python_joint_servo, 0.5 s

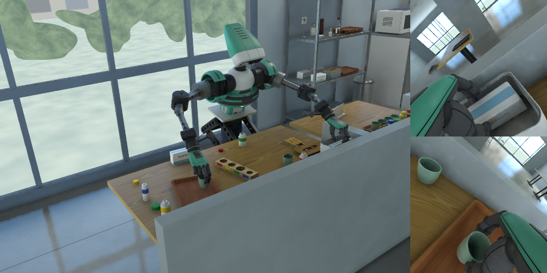R joints 106 75 -107 57 110 -37 -17, 598 -625 63, 7 -1 -100, 99 -13 7, 46, tips 15 15 124, 23 76 125, 6 76 125, -11 42 56, -22 42 51. L joints 83 25 -66 69 32 -57 48, 762 123 89, 24 0 -97, -97 -1 -24, 38, tips 15 -20 124, 23 -73 126, 6 -73 125, -10 -43 56, -22 -42 51. Torso joints 161. Base. Camera 1889 -1399 913, -78 48 -39, 54 84 -6
right.servo_j([1.851, 1.302, -1.875, 1.004, 1.918, -0.653, -0.294])
right.gripper.move(0.046)
right.move_thumb(0.015, 0.015, 0.124)
right.move_index(0.023, 0.076, 0.125)
right.move_middle(0.006, 0.076, 0.125)
right.move_ring(-0.011, 0.042, 0.056)
right.move_little(-0.022, 0.042, 0.051)
left.servo_j([1.440, 0.436, -1.156, 1.197, 0.552, -0.999, 0.835])
left.gripper.move(0.038)
left.move_thumb(0.015, -0.020, 0.124)
left.move_index(0.023, -0.073, 0.126)
left.move_middle(0.006, -0.073, 0.125)
left.move_ring(-0.010, -0.043, 0.056)
left.move_little(-0.022, -0.042, 0.051)
torso.move(0.161)
base.move(0.000, 0.000, 0.000)

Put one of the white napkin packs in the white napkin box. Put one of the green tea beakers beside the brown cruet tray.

right.servo_j([1.802, 1.295, -1.876, 1.003, 1.931, -0.601, -0.293])
right.gripper.move(0.047)
right.move_thumb(0.015, 0.014, 0.124)
right.move_index(0.024, 0.077, 0.125)
right.move_middle(0.006, 0.077, 0.125)
right.move_ring(-0.011, 0.043, 0.056)
left.servo_j([1.412, 0.428, -1.161, 1.177, 0.526, -0.966, 0.847])
left.gripper.move(0.039)
left.move_thumb(0.015, -0.019, 0.124)
left.move_index(0.023, -0.074, 0.126)
left.move_middle(0.006, -0.074, 0.125)
